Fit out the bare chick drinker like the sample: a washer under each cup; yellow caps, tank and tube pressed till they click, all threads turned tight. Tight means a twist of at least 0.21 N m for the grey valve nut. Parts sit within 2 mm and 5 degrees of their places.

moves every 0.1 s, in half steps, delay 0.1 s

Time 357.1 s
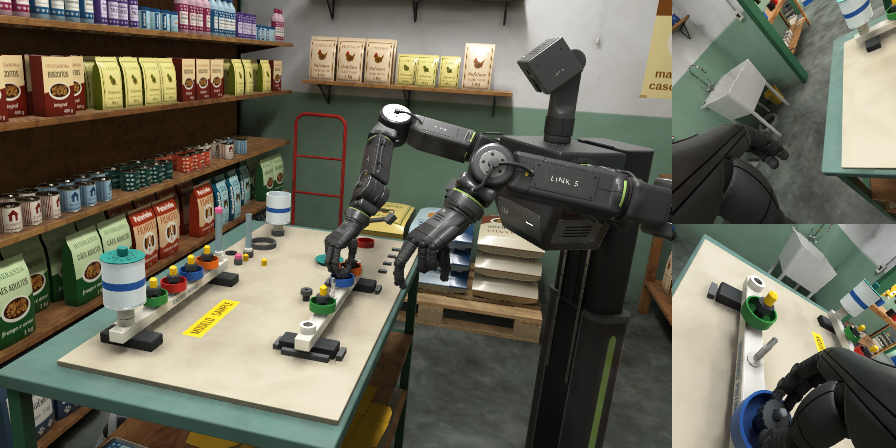C516 R508622582501600500424500435023t513519605i520554606m505554606r492534555l482533550e542543663 L536582469500600500591500541069t513502605i520420605m505420605r492467555l482467550e632549466

R503498503500504500500t500508498i500497499m500497499
R504498501499512502500t502520495i499492498m500494497r500500499l500500499
R504498501499524502500t502524492i498489497m500491495r500500498l500500498
R502498501500532500500t502522493l501500498
R503498499500538500500t503524492i498488496m499489495r500500498l501500498
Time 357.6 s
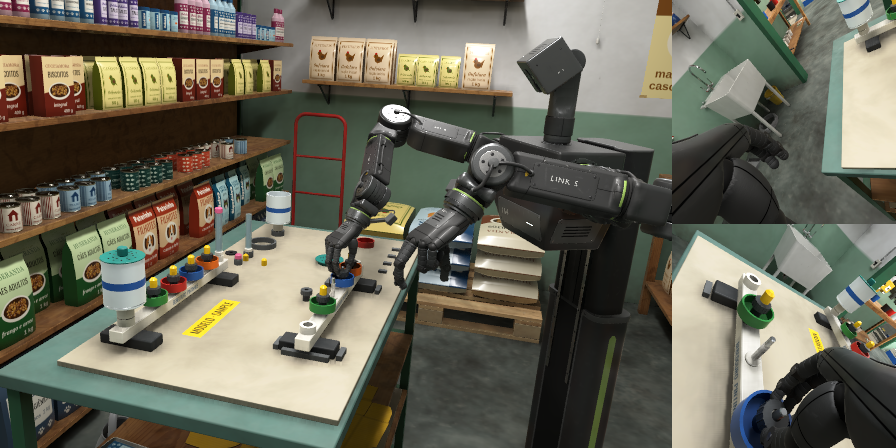C516 R508622582500600499419500441019t511522604i520554605m505553605r492534553l482533548e541544662 L536582470500600500591500541069t513502605i520420605m505420605r492467555l482467550e632549466

R503498499500540500500t505526491i498487496m499488494r500500498l501500498
R502498501500542500500t506528490m499487494r500500498
R502498501500542500500t509530488i498487495m500486493r500500498l500500498
R502498501500540500500r500500498
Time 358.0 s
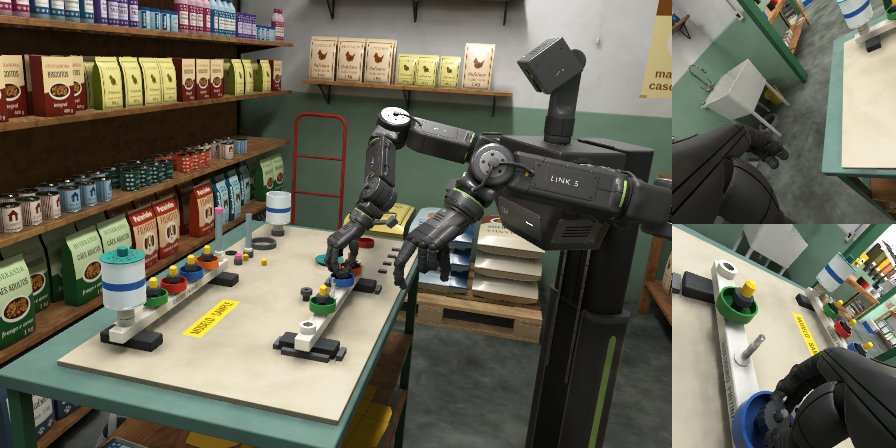C516 R508622582500600499408500460018t508522604i520552605m504553605r492534551l483533546e540546659 L536582469500600500591500541069t513502605i520420605m505420605r492467555l482467550e632549466

R502498501500530500500t511530488r500500498l500500498
Rr500501498
hold
Rt513530488r500501499l500501499
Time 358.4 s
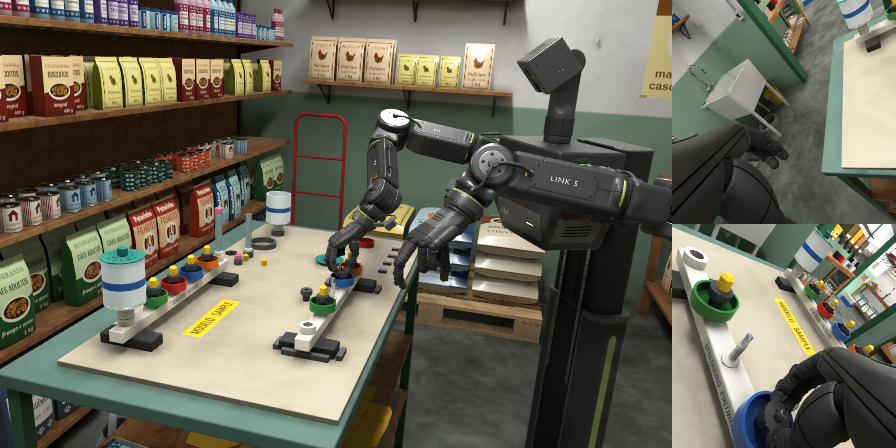C516 R508622582500600499403500474018t507522604i520552605m505553605r492534549l482533544e540546657 L536582469500600500591500541069t513502605i520420605m505420605r492467555l482467550e632549466

hold
Rt514530487r500501499
R502498501500510500500
R503498499500524500500e497496473
